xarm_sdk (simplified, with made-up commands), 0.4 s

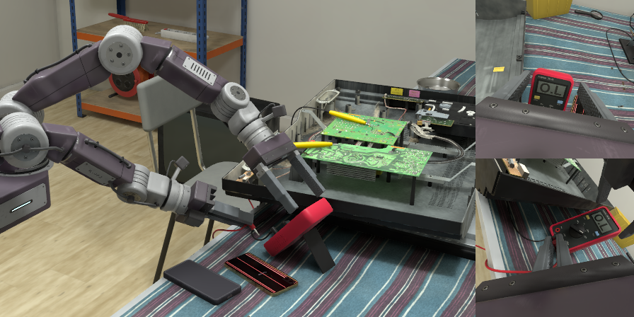R 534 382 67, 69 60 -40, 62 -23 75, 9. L 665 400 149, 77 -10 -63, -13 -99 0, 92. Camera 1307 -957 866, -47 79 -39, 86 52 1
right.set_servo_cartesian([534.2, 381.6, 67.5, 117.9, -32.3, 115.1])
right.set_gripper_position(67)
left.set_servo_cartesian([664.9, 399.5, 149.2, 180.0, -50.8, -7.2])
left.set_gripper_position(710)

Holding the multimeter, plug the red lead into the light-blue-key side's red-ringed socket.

right.set_gripper_position(3)
left.set_servo_cartesian([663.5, 400.2, 148.9, 179.8, -47.8, -7.2])
